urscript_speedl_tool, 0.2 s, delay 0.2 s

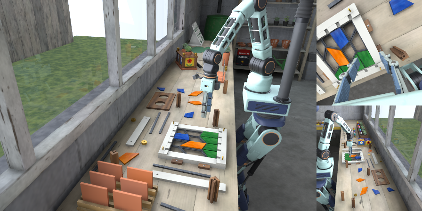R 253 569 1124, 0 100 -1, 45 1 89, 65. Base. Camera 708, 0 43 90, 100 -1 0

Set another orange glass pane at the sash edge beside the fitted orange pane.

speedl(in_tool([0.181, 0.199, -0.002, 0.03, 0.03, 0.90]), a=5)
rq_move(135)
set_base([0.000, 0.000, 0.00])
